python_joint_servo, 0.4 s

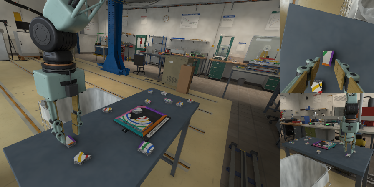R joints -26 57 81 0 42 19, 859 399 912, 0 0 -100, 12 -99 0, 45. Torso joints 223. Camera 423 563 1258, 54 -75 -37, -78 -62 9
arm.servo_j([-0.449, 0.994, 1.406, -0.004, 0.741, 0.327])
arm.gripper.move(0.045)
torso.move(0.223)

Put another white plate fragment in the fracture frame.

arm.servo_j([-0.449, 1.001, 1.403, -0.003, 0.735, 0.321])
